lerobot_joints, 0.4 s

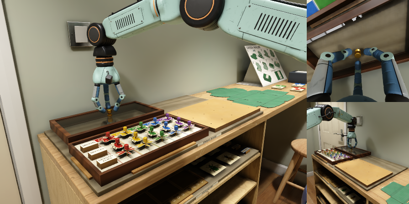R joints -19 53 42 -3 77 -18, 622 215 75, -1 0 -100, 79 61 -1, 34, tips 0 -25 146, 22 12 146, -21 13 146. Torso joints 247. Base. Camera -35 561 291, 74 -62 -27, -65 -76 -3
{"j1.pos": -18.8, "j2.pos": 53.0, "j3.pos": 42.4, "j4.pos": -2.9, "j5.pos": 76.5, "j6.pos": -18.3, "grip.pos": 24, "thumb_x.pos": 0.0, "thumb_y.pos": -25.1, "thumb_z.pos": 146.4, "index_x.pos": 21.8, "index_y.pos": 12.1, "index_z.pos": 146.4, "middle_x.pos": -21.3, "middle_y.pos": 12.7, "middle_z.pos": 146.4, "t1.pos": 247.1, "forward.pos": 0.0, "left.pos": 0.0, "turn_left.pos": 0.0}

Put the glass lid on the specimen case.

{"j1.pos": -18.8, "j2.pos": 53.3, "j3.pos": 43.4, "j4.pos": -2.9, "j5.pos": 75.1, "j6.pos": -18.3, "grip.pos": 24, "thumb_x.pos": 0.0, "thumb_y.pos": -25.2, "thumb_z.pos": 146.4, "index_x.pos": 22.0, "index_y.pos": 12.1, "index_z.pos": 146.3, "middle_x.pos": -21.4, "middle_y.pos": 12.8, "middle_z.pos": 146.3, "t1.pos": 247.1, "forward.pos": 0.0, "left.pos": 0.0, "turn_left.pos": 0.0}
